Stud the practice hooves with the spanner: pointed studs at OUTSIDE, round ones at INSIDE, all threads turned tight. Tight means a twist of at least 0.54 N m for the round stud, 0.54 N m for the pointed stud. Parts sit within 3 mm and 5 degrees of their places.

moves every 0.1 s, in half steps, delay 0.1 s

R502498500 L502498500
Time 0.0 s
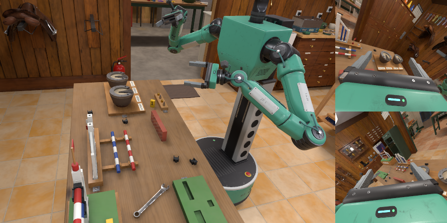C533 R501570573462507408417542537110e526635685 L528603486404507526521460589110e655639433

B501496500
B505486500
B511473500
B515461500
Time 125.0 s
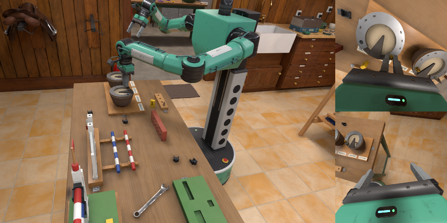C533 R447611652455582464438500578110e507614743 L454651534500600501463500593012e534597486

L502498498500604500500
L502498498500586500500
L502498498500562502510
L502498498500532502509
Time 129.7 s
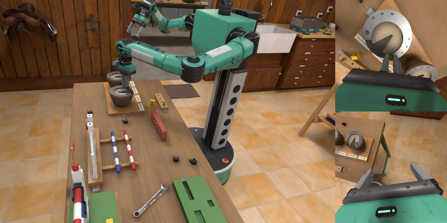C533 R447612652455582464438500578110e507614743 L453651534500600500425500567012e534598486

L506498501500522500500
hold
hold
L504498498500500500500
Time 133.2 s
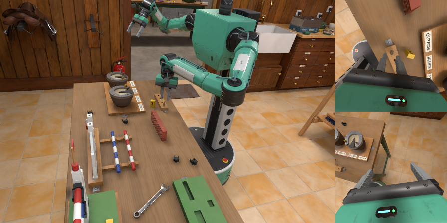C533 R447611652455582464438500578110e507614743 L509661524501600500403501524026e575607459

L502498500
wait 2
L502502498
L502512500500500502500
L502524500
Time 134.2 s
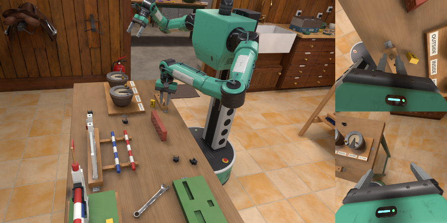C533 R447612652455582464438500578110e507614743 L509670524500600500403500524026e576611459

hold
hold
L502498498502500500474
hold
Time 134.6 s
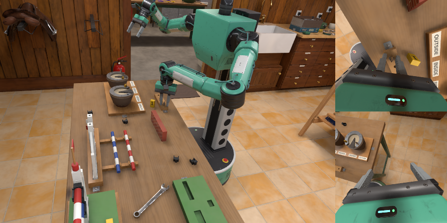C533 R448612652455582464438500578110e507614743 L509671524500600500403500524021e576611459

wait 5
L502500500
hold
L502500502
hold
L502500500
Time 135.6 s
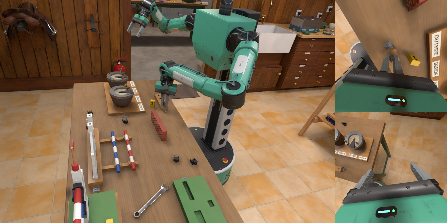C533 R448612652455582464438500578110e507614743 L509671524500600501403500524012e576611459

hold
L502498498
L502482498
L500460500
L494438497
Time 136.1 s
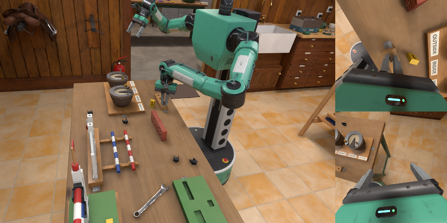C533 R447612652455582464438500578110e507614743 L508667524500600501403500524012e575610459

L481424494
L459424489
L435428485
L420440481
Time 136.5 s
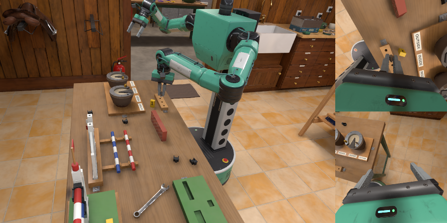C533 R448611652455582464438500578110e507614743 L499651522500600501403500524012e569603460

L414450478
L410460476e443472528
L408468476e442476532
L406480476e439482538
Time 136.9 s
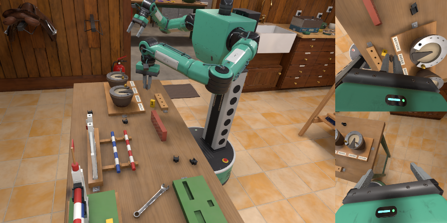C533 R447611652455582464438500578110e507614743 L478642517501600501403500524012e556597466

L408496476
L426512480
L449522486
L475522491
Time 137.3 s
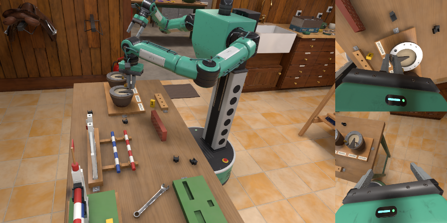C533 R447612652455582464438500578110e507614743 L461644513500600501403500524012e546596474

L492516495
L500508498
L502504500
hold
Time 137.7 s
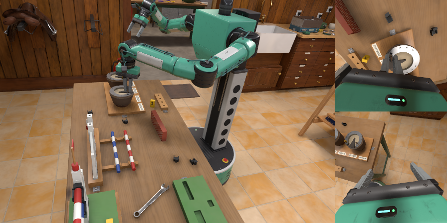C533 R448611652455582464438500578110e507614743 L460646512500600501403500524012e545597475

hold
hold
L504500498
L506504501
L506508503
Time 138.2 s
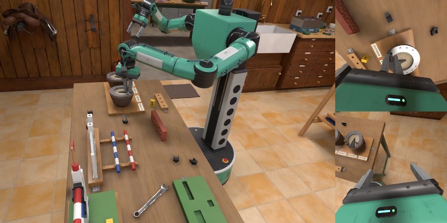C533 R448612652455582464438500578110e507614743 L460647512500600501403500524012e545598475

L504508500
L502506500
L502506498
L502508498
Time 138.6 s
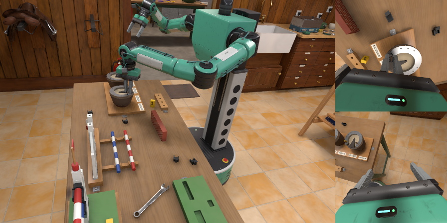C533 R447612652455582464438500578110e507614743 L460649513500600500403500524012e546599475

L502508500
L504498500
hold
hold
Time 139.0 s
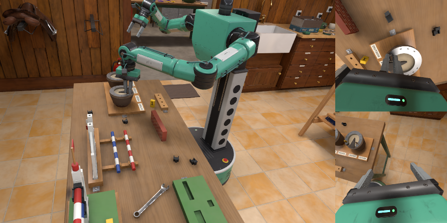C533 R447612652455582464438500578110e507614743 L460649512500600500403500524012e546599475

hold
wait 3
L506500501498508498500
L506500501498546498500
L506500501500586498500
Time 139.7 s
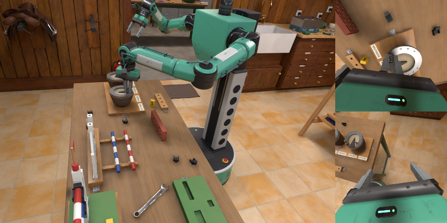C533 R447612652455582464438500578110e507614743 L460649512500600500405500531012e545599475

L506500499500606498500
L506500499500610500500
L506498499500610500500e496486500
L506496499500608498500
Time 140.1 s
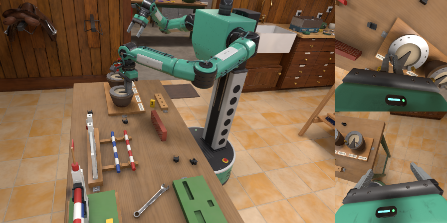C533 R447612652455582464438500578110e507614743 L460649512500600500455500589012e546597474

L506496499500602498500
L506494499500586500500
L506494499500552500500
hold
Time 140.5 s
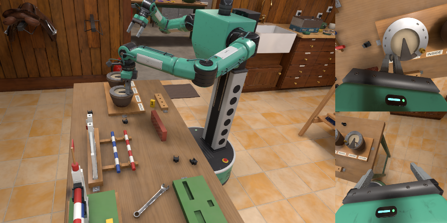C533 R447612652455582464438500578110e507614743 L460649512500600500522500598012e546596474

hold
hold
L504494500500500500510
L502496500500500500509
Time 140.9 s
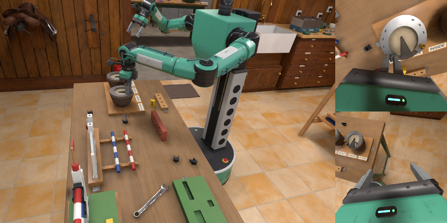C533 R447612652455582464438500578110e507614743 L460649512500600500525500597020e546596474

L502496500500496500500
L502498498500486500500
L502500498500450500500
L502500498500412500500e493502505
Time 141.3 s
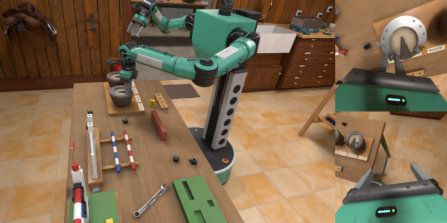C533 R447612652455582464438500578110e507614743 L460649512500600500507500600021e545596474

L502498500500394500500
L502496500500390500500
L504498498500392500500
L504500498500392500500e500506502
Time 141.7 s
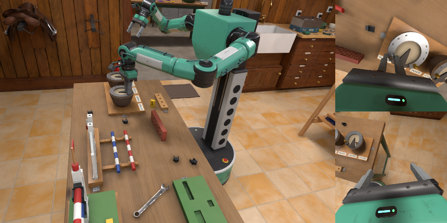C533 R448612652455582464438500578110e507614743 L460649512501600500439500580021e545597475

L502498498500392502500
L502496500500392502500
L504498500502392500500
L504500500502390500500e498506504
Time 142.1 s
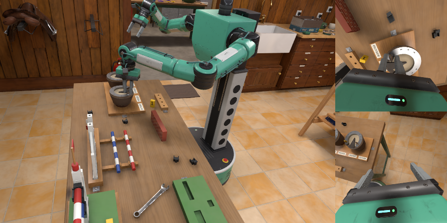C533 R447612652455582464438500578110e507614743 L460649512500600500400500499021e545600475

L502500498500390500500
L502498498500392500500
L502498500500392500500
L502498500500392500500e497510506
